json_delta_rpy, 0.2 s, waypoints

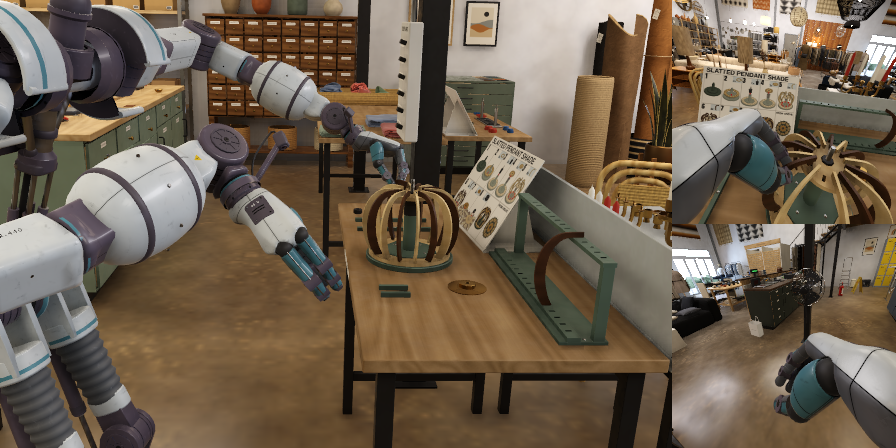R 607 -225 1063, 53 25 -81, 44 -90 0, 15, tips 21 40 154, 33 75 155, 9 75 155. L 593 679 1014, 37 -49 -78, -82 -56 -4, 0, tips 21 -46 153, 29 -67 154, 5 -66 152. Base. Camera 827 -1150 1437, -20 94 -29, 98 22 2

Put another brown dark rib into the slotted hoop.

{"right": {"position": {"x": 0.3, "y": 0.3, "z": 0.0}, "rotation": {"roll": 0.1, "pitch": 0.1, "yaw": 0.8}, "grip": 0.13, "thumb": {"thumb_x": 0.0, "thumb_y": -0.4, "thumb_z": -0.2}, "index": {"index_x": 0.0, "index_y": -0.1, "index_z": 0.0}}, "left": {"position": {"x": 0.0, "y": 0.1, "z": -2.5}, "rotation": {"roll": 0.0, "pitch": 0.0, "yaw": 0.5}, "thumb": {"thumb_x": 0.4, "thumb_y": -13.0, "thumb_z": -4.0}, "index": {"index_x": 0.0, "index_y": 7.1, "index_z": -2.6}, "middle": {"middle_x": 0.8, "middle_y": 5.5, "middle_z": -2.8}}, "base": {"forward": 0.2, "left": -0.3, "turn_left": 0.0}}
